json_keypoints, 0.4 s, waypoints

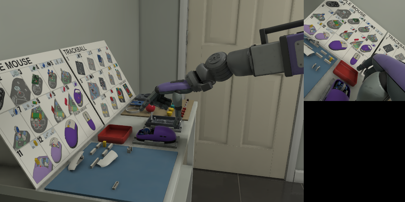R 718 23 84, 29 16 -94, 90 27 33, 64, tips 15 -9 122, 15 104 118, 6 36 87, -9 32 78, -18 32 70. Base. Camera 338 726 371, 48 -83 -29, -87 -50 1
{"arm": {"points": [682.7, 3.8, 197.5, 679.6, 11.6, 70.6, 755.7, 34.8, 98.1], "thumb": [15.0, -9.0, 121.9], "index": [15.3, 103.8, 118.3], "middle": [6.1, 36.5, 86.8], "ring": [-8.6, 31.6, 77.9], "little": [-18.4, 32.5, 70.2]}, "base": [0.0, 0.0, 0.000]}

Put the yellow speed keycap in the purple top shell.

{"arm": {"points": [727.5, 41.5, 201.6, 714.2, 44.2, 76.8, 782.5, 66.0, 91.5], "thumb": [14.8, -0.3, 121.9], "index": [15.3, 96.2, 120.6], "middle": [6.0, 36.8, 86.7], "ring": [-8.4, 31.2, 78.3], "little": [-17.7, 32.8, 70.4]}, "base": [-0.2, 0.1, 0.000]}
